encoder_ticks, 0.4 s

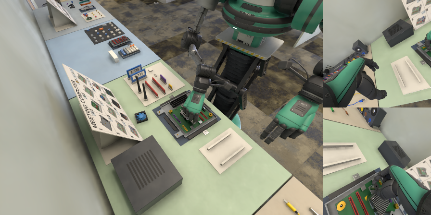R joints 26 7 -50 94 3 -73 34, 457 64 54, 0 0 -100, 95 32 0, 0, tips 5 35 124, 24 55 125, 7 45 69, -10 42 62, -21 41 56. L joints -7 57 12 129 49 -78 26, 413 329 212, 0 -1 -100, -100 1 0, 68, tips 15 -5 125, 23 -88 126, 6 -89 126, -10 -40 66, -21 -39 59. Torso joints 382. Base. Camera 846 295 703, -39 -47 -79, -72 69 -5
2339,2125,1483,3121,2087,1213,2432,0,5,35,124,24,55,125,7,45,69,-10,42,62,-21,41,56,1973,2700,2187,3518,2605,1156,2349,68,15,-5,125,23,-88,126,6,-89,126,-10,-40,66,-21,-39,59,382,0,0,2048

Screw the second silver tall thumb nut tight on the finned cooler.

2339,2125,1483,3121,2087,1213,2432,0,18,44,121,18,49,121,7,45,68,-10,42,62,-21,41,56,1974,2700,2187,3518,2606,1155,2349,68,15,-5,125,23,-88,126,6,-89,126,-10,-40,66,-21,-39,59,382,0,0,2048
